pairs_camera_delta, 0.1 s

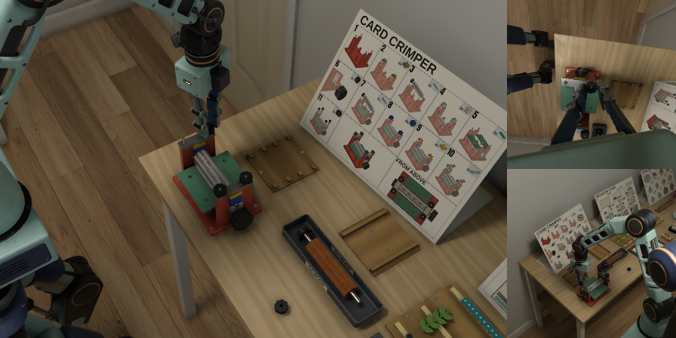R -93 -95 1299, 0 62 79, 59 -63 50, 24. Base. Camera 1104, 1 -62 -78

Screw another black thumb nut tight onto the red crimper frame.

position x=+0 y=+0 z=+0 rotation rx=+0.3 ry=+18.3 rz=+23.1 grip=-24 | base forward=+0 left=+0 turn_left=+0.0
